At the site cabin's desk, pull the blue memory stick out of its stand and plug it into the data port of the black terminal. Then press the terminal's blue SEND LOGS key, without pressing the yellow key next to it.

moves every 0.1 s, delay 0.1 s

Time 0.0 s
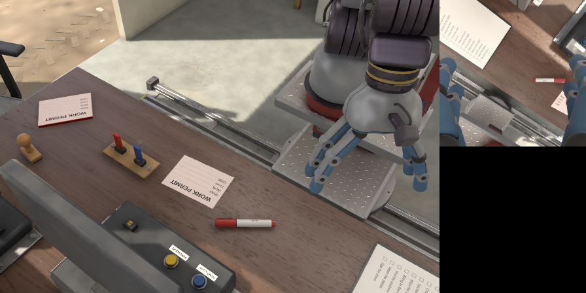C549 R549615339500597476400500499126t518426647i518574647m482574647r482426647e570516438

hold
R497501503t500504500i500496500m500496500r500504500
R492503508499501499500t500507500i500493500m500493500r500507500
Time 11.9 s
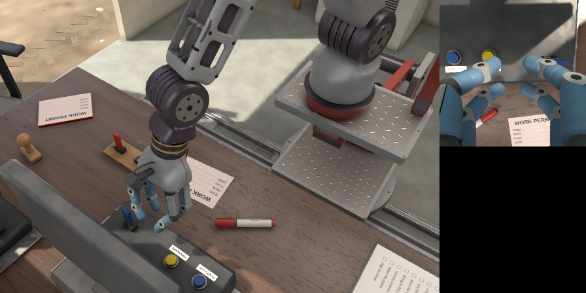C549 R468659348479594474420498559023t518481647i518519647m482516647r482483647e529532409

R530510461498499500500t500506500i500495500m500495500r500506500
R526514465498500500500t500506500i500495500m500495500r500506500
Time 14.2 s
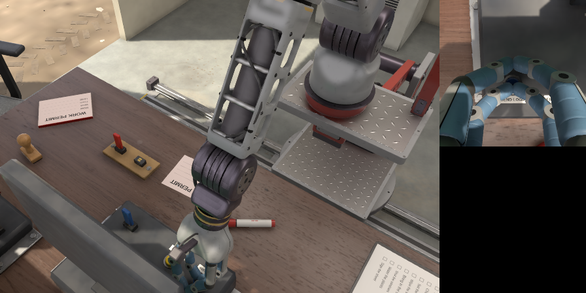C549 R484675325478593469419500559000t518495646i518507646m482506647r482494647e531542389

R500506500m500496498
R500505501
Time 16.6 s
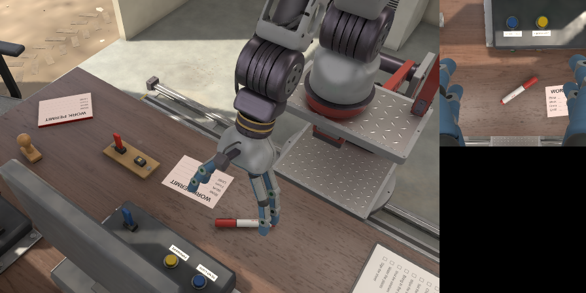C549 R501646349480594472419500559126t518426646i518573647m482574646r482426646e553521420

hold
hold
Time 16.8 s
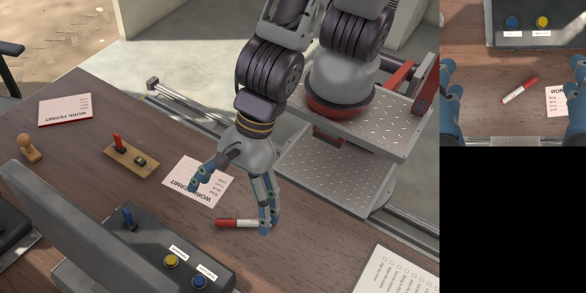C549 R501646349480594472419500559126t518426646i518573647m482574646r482426646e553521420

hold
hold
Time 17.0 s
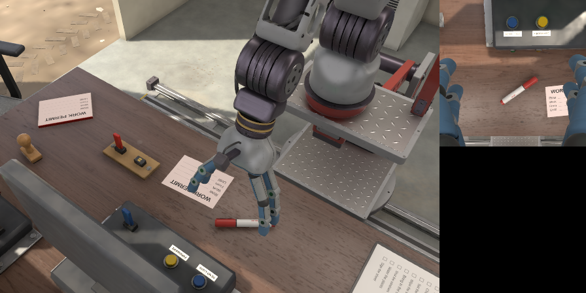C549 R501646349480594472419500559126t518426646i518573647m482574646r482426646e553521420

done
